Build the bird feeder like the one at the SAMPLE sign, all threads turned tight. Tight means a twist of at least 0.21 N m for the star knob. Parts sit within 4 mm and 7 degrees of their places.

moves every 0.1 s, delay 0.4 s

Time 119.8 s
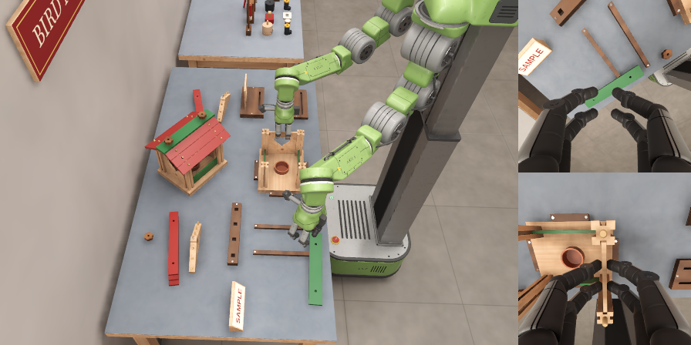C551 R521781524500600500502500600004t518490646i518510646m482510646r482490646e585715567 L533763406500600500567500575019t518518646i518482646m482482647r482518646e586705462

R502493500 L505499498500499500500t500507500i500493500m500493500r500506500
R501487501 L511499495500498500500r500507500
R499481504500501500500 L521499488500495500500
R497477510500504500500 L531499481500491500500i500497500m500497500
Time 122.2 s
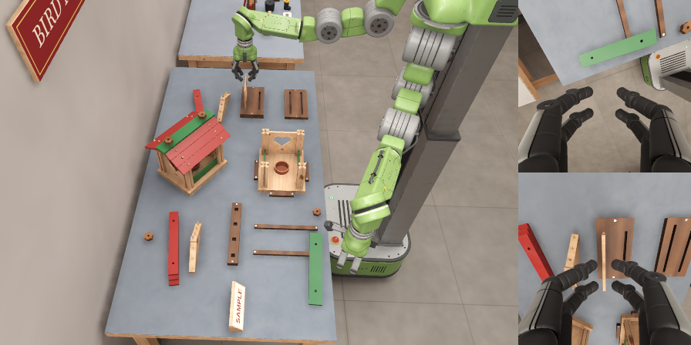C551 R485774599500600499600500498019t518482646i518518646m482518646r482482646e563711592 L562763387500600500541500591033t518525647i518475646m482475647r482525647e595705457

R502503500500500501500e501496499 Le499494499
R502508500e501497499
R502513501e500502500 L501499501500500500500
R502516501
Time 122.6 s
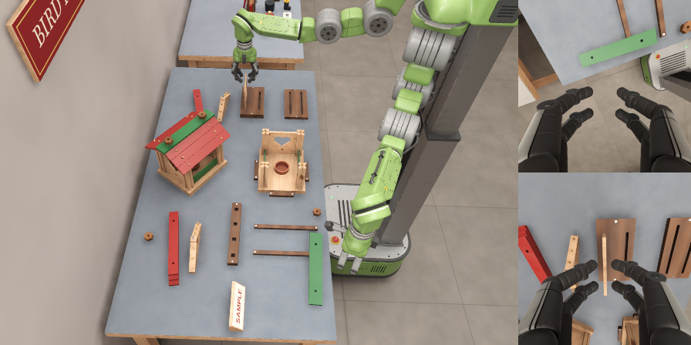C551 R485776600500600500600500497019t518482646i518518646m482518646r482482646e562712592 L562763387500600500541500591033t518525647i518475646m482475647r482525647e595705457

R501512501
R501510500
R501505500
hold
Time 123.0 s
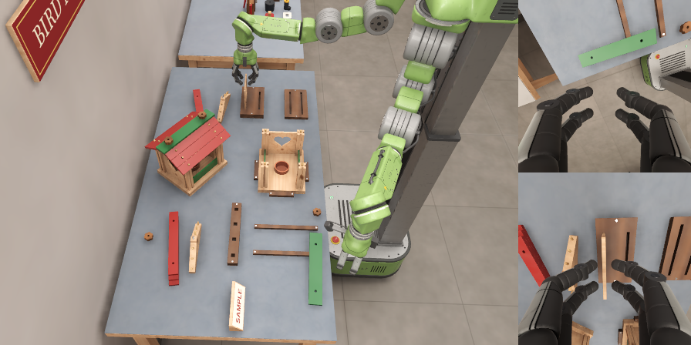C551 R486779600500600500600500497019t518482646i518518646m482518646r482482646e563711592 L562763387500600500541500591033t518525647i518475646m482475647r482525647e595704457

hold
Rt500502500i500498500m500498500r500503500
Rt500504500i500496500m500495500r500505500
hold
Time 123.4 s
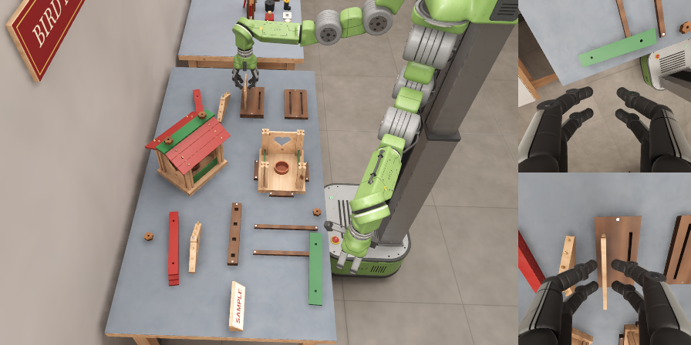C551 R485784599500600500600500497019t518482646i518518646m482518646r482482646e562713592 L562763387500600500541500591033t518525647i518475646m482475647r482525647e595704456

Rt500504500i500496500m500495500r500505500
Rt500504500i500496500m500495500r500505500
Rt500504500i500496500m500495500r500505500
Rt500504500i500496500m500495500r500505500
Rt500504500i500496500m500495500r500505500
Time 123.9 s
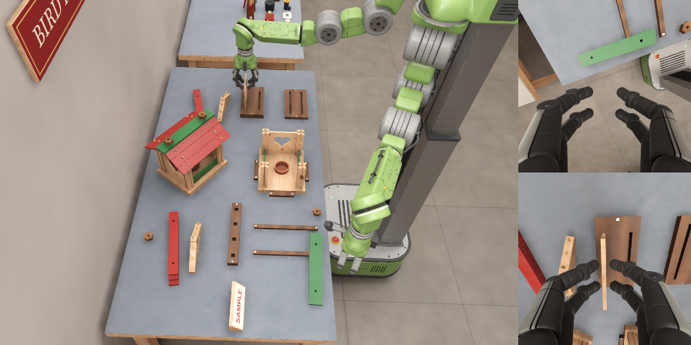C551 R486784599499600500600501497013t518486646i518515646m482515647r482486647e563713592 L562763387500600500541500591033t518525647i518475646m482475647r482525647e595704456

Rt500499500i500498500m500500499r500500499
Rt500507497i500489495m500487494r500513494
Rt500515492i500477488m500476487r500524487
Rt500522488i500470482m500468481r500532480
